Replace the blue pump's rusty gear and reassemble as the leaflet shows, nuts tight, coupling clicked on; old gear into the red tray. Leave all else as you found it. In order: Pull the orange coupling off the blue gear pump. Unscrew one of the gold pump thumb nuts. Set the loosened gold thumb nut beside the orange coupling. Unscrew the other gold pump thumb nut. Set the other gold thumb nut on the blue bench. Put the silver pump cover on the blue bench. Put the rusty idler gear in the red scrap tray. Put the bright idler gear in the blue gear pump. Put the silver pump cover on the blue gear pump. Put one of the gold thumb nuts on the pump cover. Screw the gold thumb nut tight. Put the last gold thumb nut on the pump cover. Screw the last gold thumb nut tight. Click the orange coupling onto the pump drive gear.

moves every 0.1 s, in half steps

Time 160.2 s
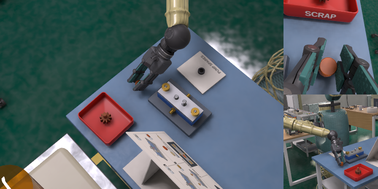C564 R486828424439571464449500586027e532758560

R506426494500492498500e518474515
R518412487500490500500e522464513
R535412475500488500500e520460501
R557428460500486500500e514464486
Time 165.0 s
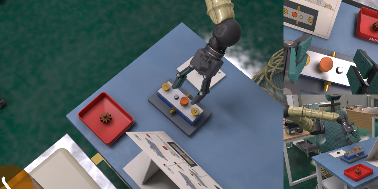C564 R529802402450571450429500571070e539738548

R541432541e535474547
R537442535e531478539
R529456527e523484531
R517476517e513492516
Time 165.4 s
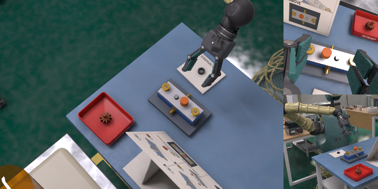C564 R537789410450570450429500571070e546733557

hold
hold
hold
hold
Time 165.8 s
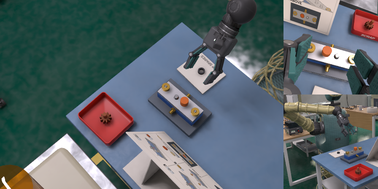C564 R537788411450571450429500571070e546733557

hold
hold
hold
hold
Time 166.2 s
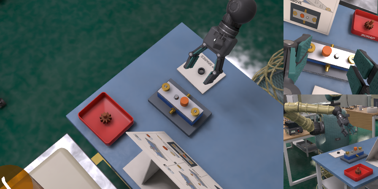C564 R537788411450571450429500571070e546733557

hold
hold
hold
hold
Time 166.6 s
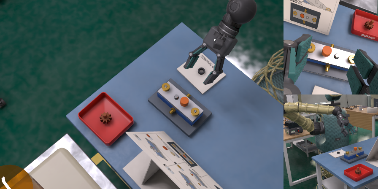C564 R537788411450571450429500571070e546733557

done
